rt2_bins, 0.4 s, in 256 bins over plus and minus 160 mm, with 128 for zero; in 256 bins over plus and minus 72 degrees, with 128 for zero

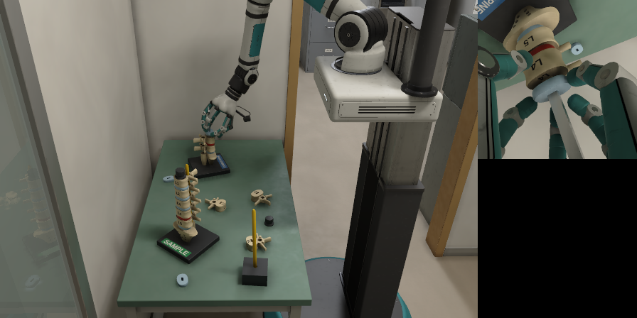R 521 -259 915, 57 20 -80, 74 30 60, 44, tips 0 -52 147, 28 -9 147, 12 15 146, -10 14 146, -30 -10 148. Base. Camera 396 1250 1679, 1 -86 -51, -100 -1 0

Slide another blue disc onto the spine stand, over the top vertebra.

0 128 128 120 128 128 128 185 128 128 128 129 128 129 128 128 128 128 128 128 128 128 128 128 128 128
